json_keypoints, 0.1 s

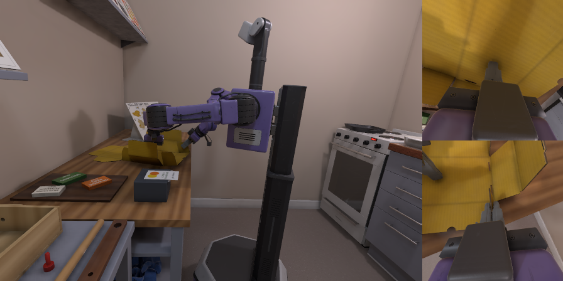R 430 -103 59, 71 -5 -70, 15 -97 21, 6. L 536 57 15, 1 0 -100, -93 -36 -1, 0. Base. Camera -33 971 377, 26 -94 -23, -96 -28 7
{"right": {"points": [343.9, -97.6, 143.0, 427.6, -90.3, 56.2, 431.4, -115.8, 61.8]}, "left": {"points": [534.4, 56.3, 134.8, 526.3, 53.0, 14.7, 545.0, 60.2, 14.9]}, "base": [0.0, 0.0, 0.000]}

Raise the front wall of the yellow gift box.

{"right": {"points": [397.6, -92.3, 170.3, 451.3, -91.4, 62.5, 455.4, -110.6, 66.2]}, "left": {"points": [535.5, 56.7, 121.7, 525.9, 53.0, 1.7, 544.9, 60.5, 1.7]}}
